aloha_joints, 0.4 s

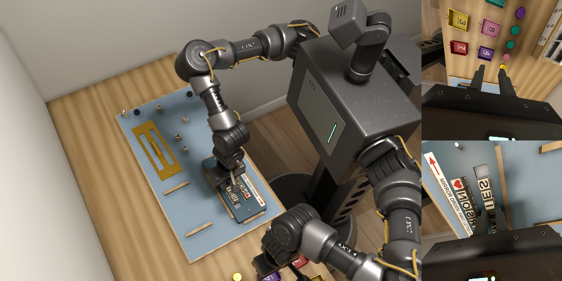R joints 105 -3 -116 109 -60 5 -78, 414 -6 865, 1 0 -100, 99 14 1, 16. L joints 128 49 -122 128 -74 18 83, 420 330 998, 0 0 -100, 99 13 0, 31. Torso joints 696. Base. Camera 655 539 2061, -18 -51 -84, -94 34 -1
[2.231, 0.851, -2.125, 2.241, -1.283, 0.307, 1.449, 0.28, 1.827, -0.057, -2.029, 1.907, -1.047, 0.089, -1.358, 0.14, 0.696, 0.000, 0.000, 0.000]

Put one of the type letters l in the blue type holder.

[2.232, 0.851, -2.125, 2.242, -1.284, 0.307, 1.449, 0.28, 1.826, -0.055, -2.028, 1.904, -1.046, 0.094, -1.362, 0.26, 0.696, 0.000, 0.000, 0.000]
